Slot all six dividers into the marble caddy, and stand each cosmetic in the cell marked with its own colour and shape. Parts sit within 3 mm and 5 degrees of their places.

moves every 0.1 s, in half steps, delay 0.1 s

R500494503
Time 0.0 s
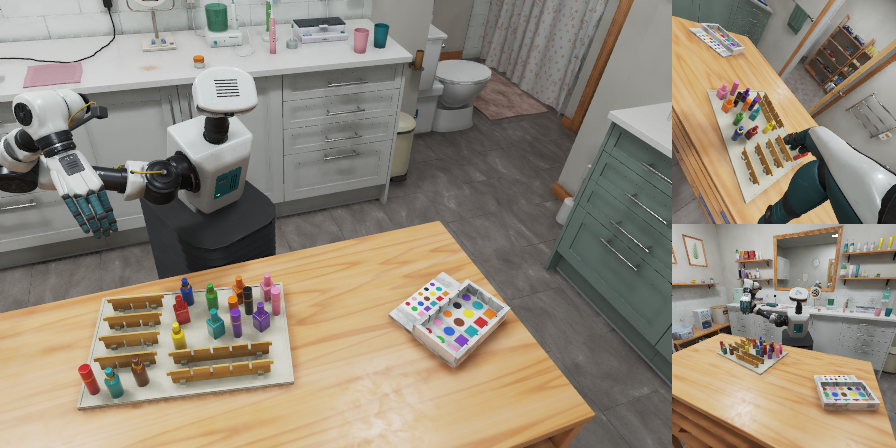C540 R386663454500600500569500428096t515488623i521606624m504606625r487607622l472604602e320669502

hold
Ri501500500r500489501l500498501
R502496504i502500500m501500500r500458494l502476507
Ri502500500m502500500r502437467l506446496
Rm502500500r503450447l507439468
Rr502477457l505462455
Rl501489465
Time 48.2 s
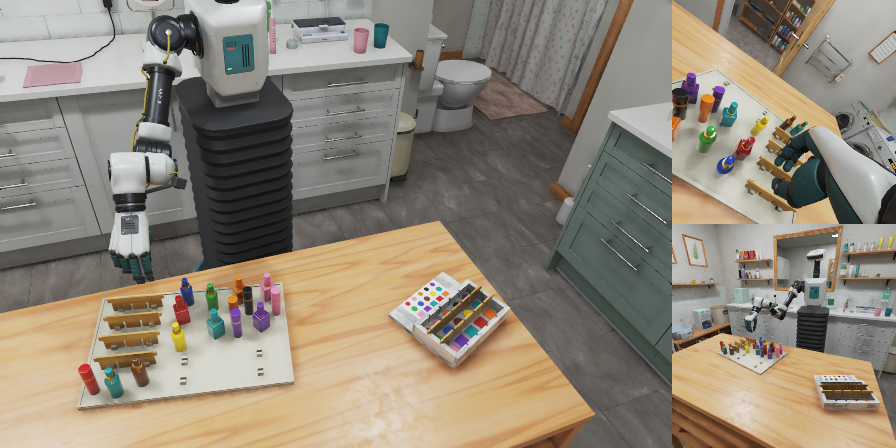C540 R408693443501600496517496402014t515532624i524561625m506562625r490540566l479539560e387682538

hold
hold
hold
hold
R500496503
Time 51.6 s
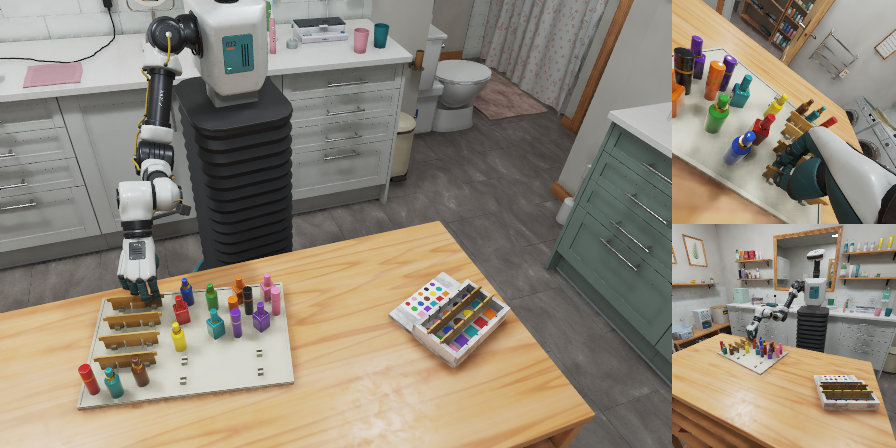C540 R408712444501600497517496402000t515540625i524554627m506554625r491540563l480539557e386688545

R502416504500484500500l500500498
R504404508500474500500m500492496r499500497l500500498
R504414511500466500500
R505436514500462500500t503517494r500501497l500501498
R508460516500460500500
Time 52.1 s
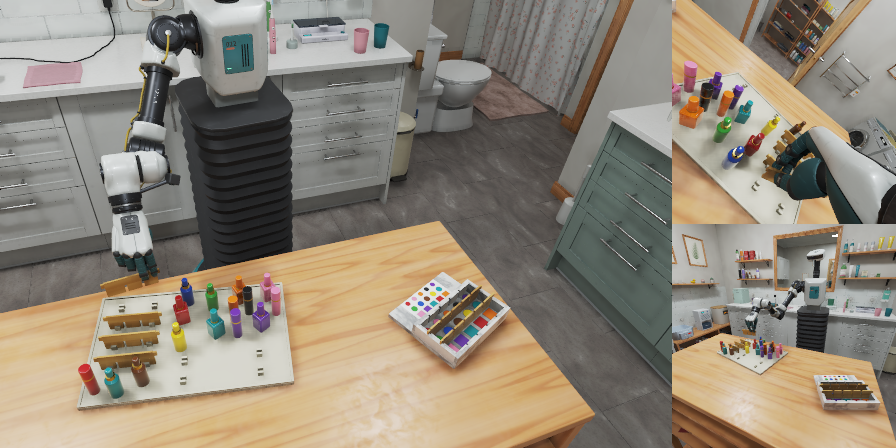C540 R408693445501600496537496407000t514540625i525552626m506555625r490540559l479539554e382682539

R508480519500460500500
R508492519500460500500i497491496r499501499l500501499
R508496519500460500500
R508496519500460500500
R508496519500460500500r500501499l500501499
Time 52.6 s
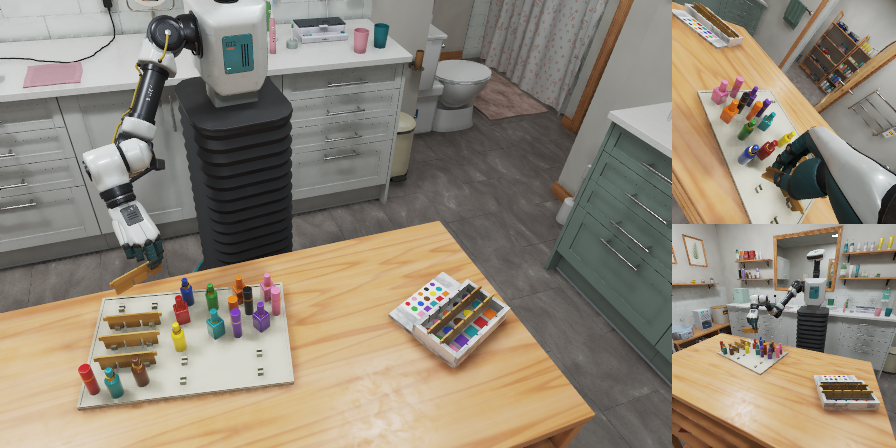C540 R410690450502600497567497426000t514540625i524552626m506555625r490541557l478541552e375678537

R508496519501460498500
R508496519501460498500
R508496519500460500500
R510496520500460500500
R508496519500460500500
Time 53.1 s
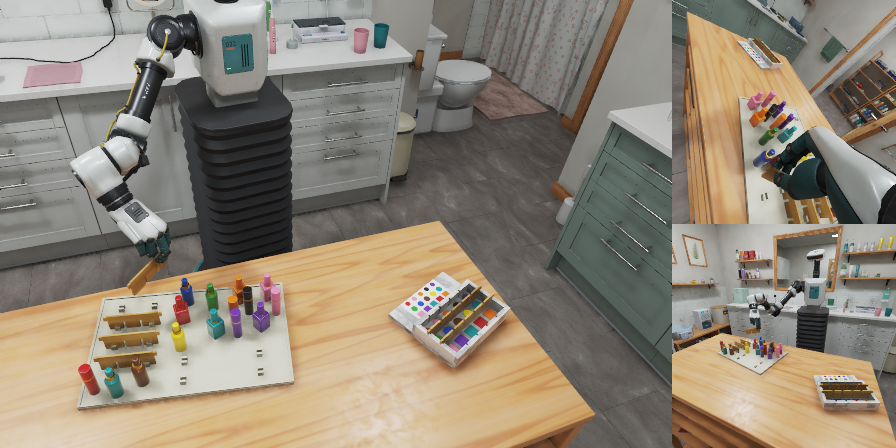C540 R412690454503600498589497454000t514540625i524552626m506555625r490542556l478542551e372675534

R510494517500460500500
R508496519500460500500
R510496517500460500500
R508498516500464500500
R508496513500472500500
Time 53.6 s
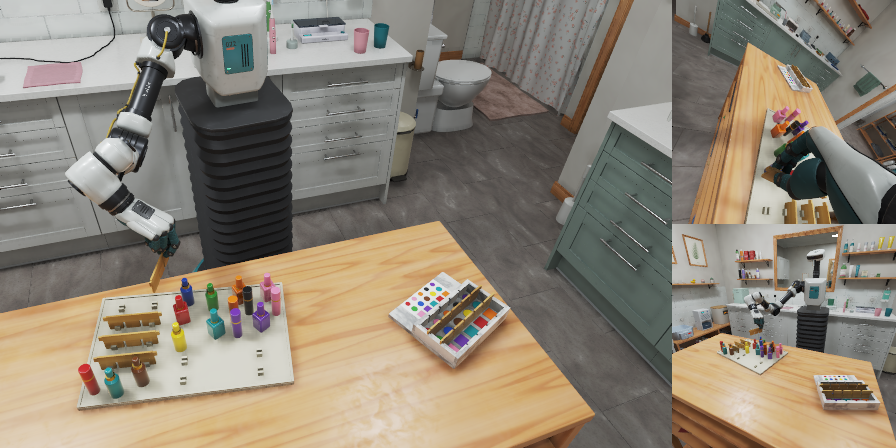C540 R414690458503600499600497491000t514540625i524552626m506555625r490542556l478542551e376671530

R504496511500482500500
R504494508500490500500
R501496506
hold
R500496503500500500500
hold
